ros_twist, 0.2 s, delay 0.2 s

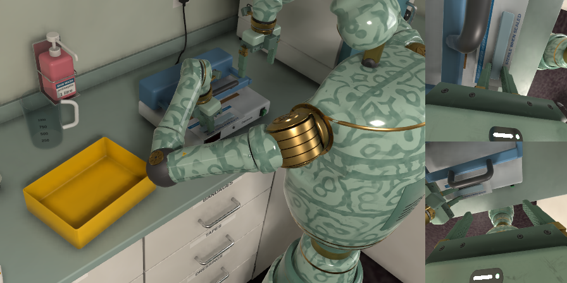R 404 -28 239, 0 0 -100, 0 -100 0, 110. L 430 126 80, -1 -27 -96, -100 -1 2, 23. Camera -405 986 1054, 52 -55 -65, -68 -73 8

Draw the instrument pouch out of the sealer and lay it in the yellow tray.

right_twist: {linear: {x: 0.000, y: 0.000, z: 0.000}, angular: {x: 0.00, y: 0.00, z: 0.00}}
right_gripper: {position: 0.110}
left_twist: {linear: {x: -0.002, y: 0.002, z: 0.004}, angular: {x: 0.00, y: 0.00, z: 0.00}}
left_gripper: {position: 0.020}
